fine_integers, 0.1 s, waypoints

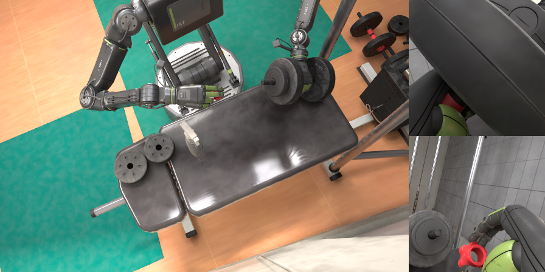R 429 -72 250, 14 75 -64, 61 45 65, 30, tips 16 23 124, 23 68 125, 6 67 125, -10 43 56, -22 42 51. L 519 190 90, 42 -57 -71, -82 11 -57, 20, tips 8 -4 126, 21 -38 69, 6 -39 69, -9 -27 67, -20 -30 66. Base. Camera 892 -251 1268, -32 6 -95, 47 88 -10
42924,-7167,25013,-9684,-25379,-12468,2993,1554,2257,12402,2301,6838,12534,638,6660,12513,-966,4310,5575,-2213,4153,5062,51949,19045,8989,17225,-23375,11938,1968,841,-367,12550,2053,-3803,6893,568,-3867,6938,-861,-2743,6702,-1967,-3020,6649,0,0,0

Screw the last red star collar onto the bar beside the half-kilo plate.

42837,-2020,22013,-8169,-24484,-13910,1505,1994,6535,10489,2045,4569,11718,561,4636,11573,-978,4242,5604,-2187,4154,5055,51813,19377,9414,17340,-23514,11499,1897,873,-601,12569,2132,-3975,6282,589,-3961,6658,-935,-2662,6632,-1652,-3023,6470,-77,-18,-2
